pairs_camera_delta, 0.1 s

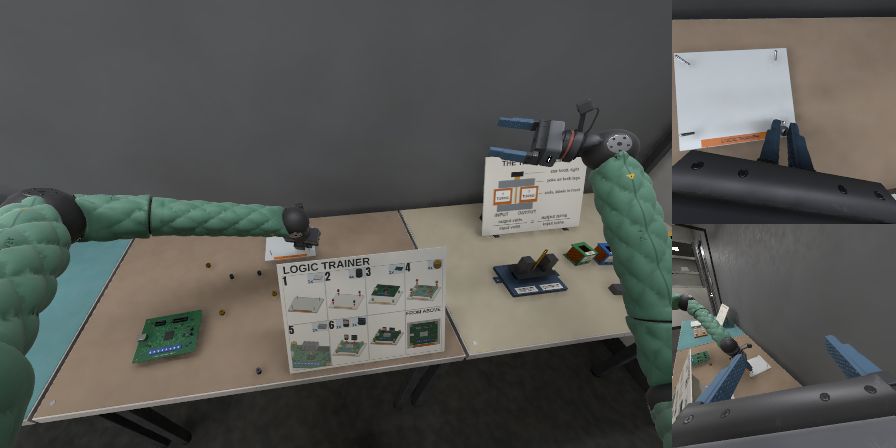R 396 -212 660, -87 -28 41, 47 -75 47, 110. L -102 72 969, 9 37 92, 98 12 -14, 11. Base. Camera 766, 0 -74 -67

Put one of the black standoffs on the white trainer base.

R: position x=+0 y=+0 z=+0 rotation rx=+0.0 ry=+0.0 rz=+0.0 | L: position x=+2 y=-4 z=+9 rotation rx=+0.0 ry=-0.1 rz=+0.0 grip=-11 | base forward=+0 left=+0 turn_left=+0.0
